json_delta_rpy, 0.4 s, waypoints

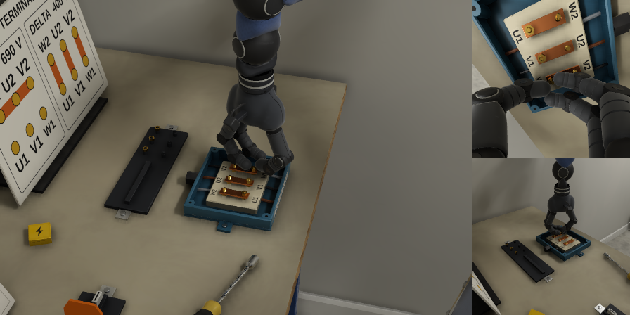R 669 -229 834, -1 -5 -100, 100 1 -1, 0, tips 0 -12 160, 15 12 162, -15 2 156. Base. Camera -25 680 1718, 50 -62 -60, -77 -64 2

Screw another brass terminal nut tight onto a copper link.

{"arm": {"position": {"x": 5.3, "y": 2.6, "z": 3.9}, "rotation": {"roll": 0.2, "pitch": 0.0, "yaw": 42.4}, "grip": 0.05, "thumb": {"thumb_x": 0.0, "thumb_y": -4.4, "thumb_z": -1.0}, "index": {"index_x": 0.0, "index_y": 3.1, "index_z": -0.5}, "middle": {"middle_x": 0.0, "middle_y": 9.2, "middle_z": 1.3}}, "base": {"forward": -0.1, "left": 0.1, "turn_left": 0.0}}
